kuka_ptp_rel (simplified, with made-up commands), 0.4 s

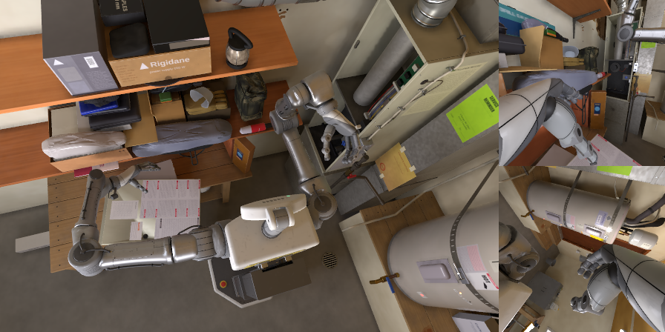R joints 93 13 7 110 7 94 83, 192 -228 1647, -85 36 -39, -33 -93 -14, 48, tips 13 19 134, 24 82 135, 6 83 135, -11 83 131. L joints 13 93 -27 96 165 -61 -56, 459 418 1130, -21 -66 -72, -72 61 -34, 104, tips 9 10 133, 25 -112 135, 6 -113 135, -11 -113 131. Torso joints 881. Camera -68 211 2460, 34 -18 -92, -27 -96 9

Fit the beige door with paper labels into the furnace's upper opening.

R: PTP_REL {A1 -10.04, A2 -0.68, A3 -6.23, A4 1.12, A5 -14.85, A6 -0.35, A7 -0.80}
R: GRIP(48.0)
L: PTP_REL {A1 -14.43, A2 -6.85, A3 15.52, A4 -9.00, A5 -8.90, A6 -1.71, A7 0.60}
SET_torso({t1 -3.6})
